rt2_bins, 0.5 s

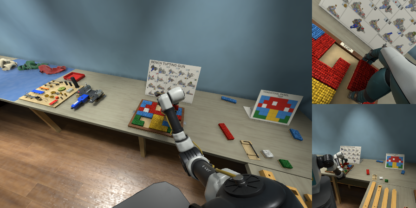R 534 -374 81, 0 1 -100, 79 -61 -1, 74, tips 15 4 125, 24 93 126, 6 93 125, -10 43 56, -22 42 51. Base. Head -26 38. Camera 124 -41 600, 64 -34 -69, -43 -90 5

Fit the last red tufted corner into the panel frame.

0 128 135 121 129 128 122 98 129 128 128 128 128 128 128 128 128 128 128 128 128 128 128 128 128 128 128 128
